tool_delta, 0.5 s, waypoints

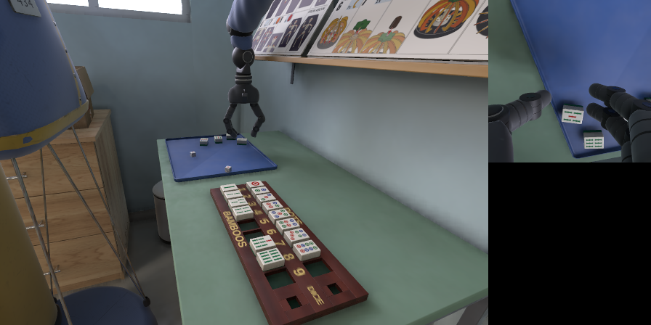R 9 269 905, 4 100 1, -100 4 1, 51, tips 0 -37 177, 15 36 178, -15 36 178. Camera 1141, 1 40 92, 100 -3 0

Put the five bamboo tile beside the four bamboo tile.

R445507520502499507500t500500500i500500500m500500500
